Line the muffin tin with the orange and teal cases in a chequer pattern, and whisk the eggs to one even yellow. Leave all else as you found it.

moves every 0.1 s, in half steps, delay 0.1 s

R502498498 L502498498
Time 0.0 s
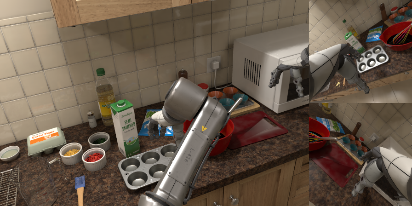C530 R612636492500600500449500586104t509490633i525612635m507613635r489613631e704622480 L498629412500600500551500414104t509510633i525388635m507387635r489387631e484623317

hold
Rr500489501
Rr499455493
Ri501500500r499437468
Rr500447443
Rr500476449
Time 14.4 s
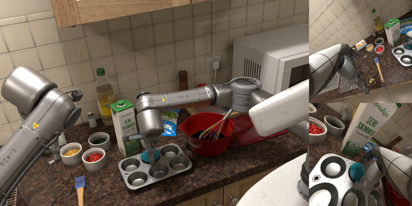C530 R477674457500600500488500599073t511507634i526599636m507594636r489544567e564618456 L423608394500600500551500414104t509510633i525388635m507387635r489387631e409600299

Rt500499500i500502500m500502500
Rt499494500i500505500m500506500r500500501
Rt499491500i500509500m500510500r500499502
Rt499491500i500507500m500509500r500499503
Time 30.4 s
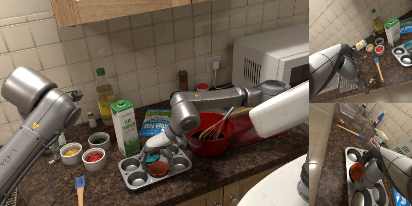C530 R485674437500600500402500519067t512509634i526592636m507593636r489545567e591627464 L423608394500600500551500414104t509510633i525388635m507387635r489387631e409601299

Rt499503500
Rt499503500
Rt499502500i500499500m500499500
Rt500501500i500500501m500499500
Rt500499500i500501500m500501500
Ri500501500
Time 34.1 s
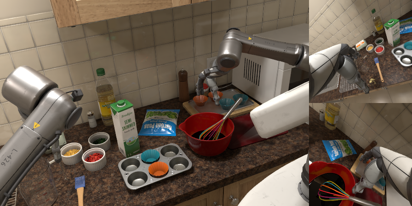C530 R542640500500600499465501594093t510496634i526605636m507605636r489543571e637603459 L423608394500600500551500414104t509510633i525388635m507387635r489387631e409601299

R576506580502534498500
R576510580502534498500
R576514578502534500500
R576520578502534500500
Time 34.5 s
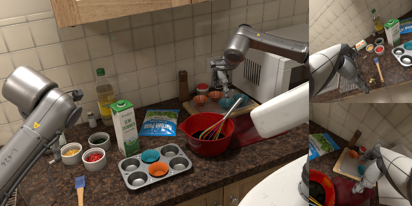C530 R556641515500600499486501599093t510496634i526605636m507605636r489543571e640603458 L424608394500600500551500414104t509510633i525388635m507387635r489387631e409601299

R574524578502534500500
R572528576502534500500
R570536574502534498500
R564548570500534498500
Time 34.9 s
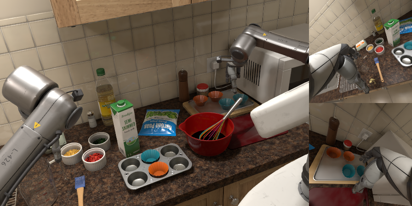C530 R571646532499600499511501599093t510496634i526605636m507605636r489543571e642604457 L424608394500600500551500414104t509510633i525388635m507387635r489387631e409601299

R557562563502534498500
R544564546502530500500
R525558523502522500500
R510538509502514500500
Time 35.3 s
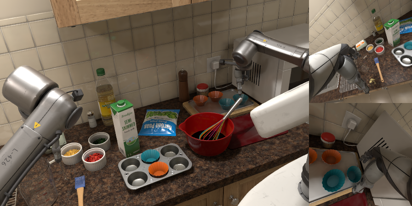C530 R583658545499600499534501594093t510496634i526605636m507605636r489543571e638609459 L424608394500600500551500414104t509510633i525388635m507387635r489387631e409601299

R500516500
hold
hold
hold
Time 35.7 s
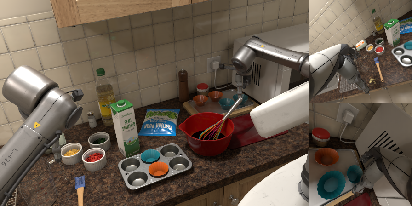C530 R584663546499600500540501592093t510496634i526605636m507605636r489543571e637611460 L424608394500600500551500414104t509510633i525388635m507387635r489387631e409601299

hold
hold
R498498496
hold
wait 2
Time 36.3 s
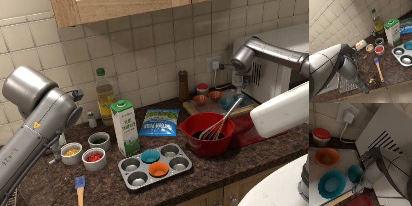C530 R584664546499600500540501592093t510496634i526605636m507605636r489543571e637611460 L424608394500600500551500414104t509510633i525388635m507387635r489387631e409601299

R500510498500500498500t500502500i500498500m500497500
R500524498t501505500i500494500m500494500
R502530498t501508500i500491500m500491500
R502526498502498500500t502509500i500490500m500489500
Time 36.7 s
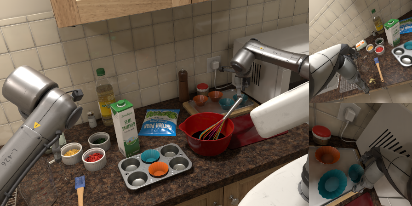C530 R584668546500600500540500592082t510501634i526599636m507600636r489543571e636613460 L423608394500600500551500414104t509510633i525388635m507387635r489387631e409601299

R502518498t502509500i500492500m500495500
R500512498t500502500i500497500m500495500
Rt500502500i500498500
Ri499500500m500498500
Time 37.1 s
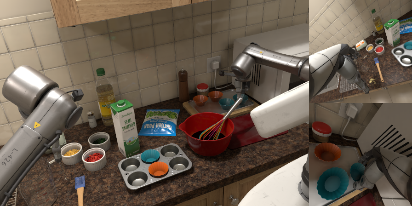C530 R584671547500600500539499592069t511507634i526593636m507593636r489543571e637614460 L424607394500600500551500414104t509510633i525388635m507387635r489387631e409601299

Rr500500498
Rt500502500i500499500r500500497
Rt500502500
Rt500502500m500498500r500501498
Rt500502500r500501498
Rt500502500
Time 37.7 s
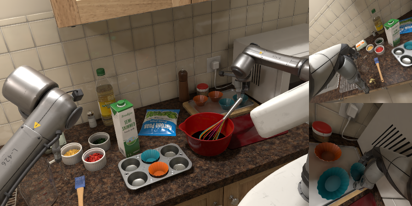C530 R584671547500600500539500592068t512508634i526592636m507592636r489544568e637615460 L424608394500600500551500414104t509510633i525388635m507387635r489387631e409601299

R500494498t500502500
R500476496
R494452496500498500500
R475426489500488500500
R453410483500480500500
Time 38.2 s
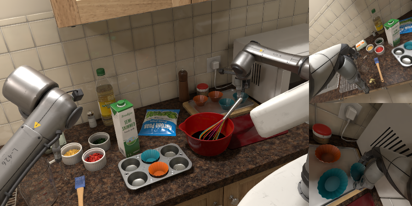C530 R583665546500600500538500593068t512508634i526592636m507592636r489544567e636611460 L424608394500600500551500414104t509510633i525388635m507387635r489387631e409601299

R433408478500476500500
R419416476500474500500
R411426473500474500500
R405434471500474500500
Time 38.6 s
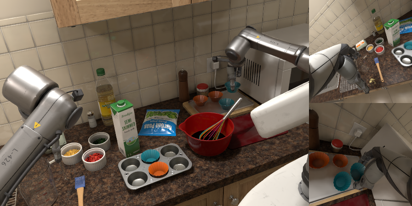C530 R571649543500600500523499597068t512508634i526592636m507592636r489544567e632606461 L424608394500600500551500414104t509510633i525388635m507387635r489387631e409601299

R402442469498474500500
R400450465500474500500
R398456461500474502500
R398462455500474502500
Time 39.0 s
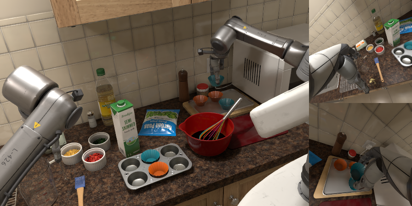C530 R551637537501600500504500600068t512508634i526592636m507592636r489544567e622601463 L423608394500600500551500414104t509510633i525388635m507387635r489387631e409601299

R401468449500474500500e438494507
R405474443500476500500e442500505
R407478433500476502500
R414482425500474502500
